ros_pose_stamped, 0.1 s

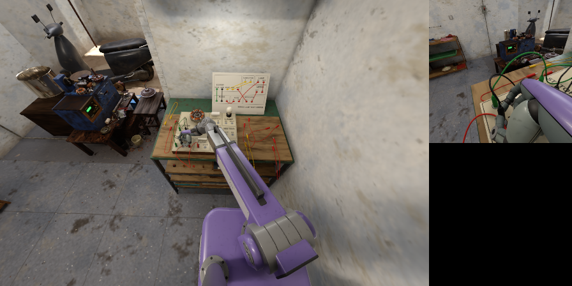R 528 398 926, -56 38 -74, 64 76 -9, 0, tips 18 37 104, 19 58 104, 7 32 70, -8 28 64, -17 31 56. Base. Head 2 55. Camera 28 175 1666, 58 2 -82, 4 -100 0
pose: {position: {x: 0.5279, y: 0.3976, z: 0.9256}, orientation: {x: -0.336, y: -0.870, z: -0.082, w: 0.353}}
gripper: {position: 0.0000}
thumb: {thumb_x: 0.0178, thumb_y: 0.0366, thumb_z: 0.1039}
index: {index_x: 0.0190, index_y: 0.0575, index_z: 0.1036}
middle: {middle_x: 0.0069, middle_y: 0.0325, middle_z: 0.0699}
ring: {ring_x: -0.0083, ring_y: 0.0283, ring_z: 0.0645}
little: {little_x: -0.0171, little_y: 0.0311, little_z: 0.0562}
base: {forward: 0.0000, left: 0.0000, turn_left: 0.000}
head: {pan: 0.038, tilt: 0.953}

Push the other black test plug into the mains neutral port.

pose: {position: {x: 0.5275, y: 0.3975, z: 0.9236}, orientation: {x: -0.336, y: -0.869, z: -0.083, w: 0.353}}
thumb: {thumb_x: 0.0188, thumb_y: 0.0456, thumb_z: 0.0989}
index: {index_x: 0.0210, index_y: 0.0475, index_z: 0.0986}
middle: {middle_x: 0.0069, middle_y: 0.0323, middle_z: 0.0706}
ring: {ring_x: -0.0084, ring_y: 0.0284, ring_z: 0.0629}
little: {little_x: -0.0166, little_y: 0.0310, little_z: 0.0575}
